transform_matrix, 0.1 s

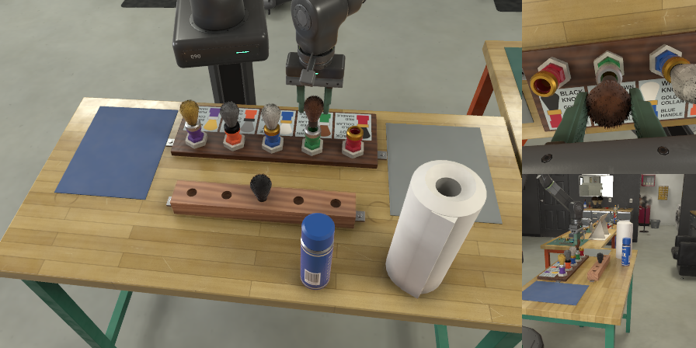R 500 206 915, 0 0 -100, -22 -97 0, 41. Camera 1212 88 1566, -64 -1 -77, 6 100 -6
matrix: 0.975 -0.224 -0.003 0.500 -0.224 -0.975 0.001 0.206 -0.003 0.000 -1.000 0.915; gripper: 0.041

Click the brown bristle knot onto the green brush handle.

matrix: 0.975 -0.224 -0.003 0.499 -0.224 -0.975 0.000 0.206 -0.003 0.000 -1.000 0.900; gripper: 0.032
